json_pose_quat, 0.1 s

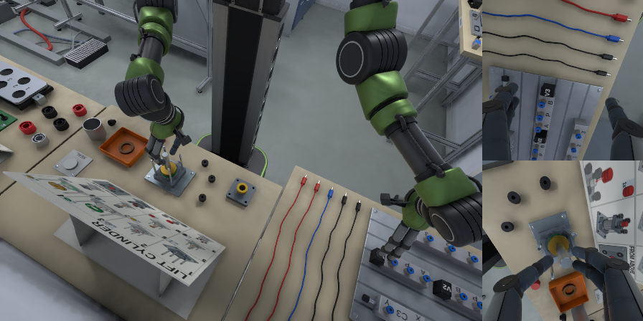R 467 -21 119, 18 -6 -98, 93 -31 19, 27, tips 0 -22 145, 12 22 146, -12 22 146. L 442 594 139, 0 0 -100, -100 0 0, 126, tips 0 75 145, 12 -74 147, -12 -74 147. Base. Camera 807 267 726, -56 -12 -82, -35 93 10
{"right": {"position": [0.467, -0.021, 0.119], "rotation": [0.079, 0.807, 0.583, 0.056], "gripper": 0.027, "thumb": [0.000, -0.022, 0.145], "index": [0.012, 0.022, 0.146], "middle": [-0.012, 0.022, 0.146]}, "left": {"position": [0.442, 0.594, 0.139], "rotation": [0.002, 0.707, -0.707, 0.000], "gripper": 0.126, "thumb": [0.000, 0.075, 0.145], "index": [0.012, -0.074, 0.147], "middle": [-0.012, -0.074, 0.147]}, "base": [0.000, 0.000, 0.000]}

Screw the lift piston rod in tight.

{"right": {"rotation": [0.080, 0.808, 0.582, 0.056], "gripper": 0.020, "thumb": [0.000, -0.018, 0.145], "index": [0.012, 0.018, 0.146], "middle": [-0.012, 0.018, 0.146]}}
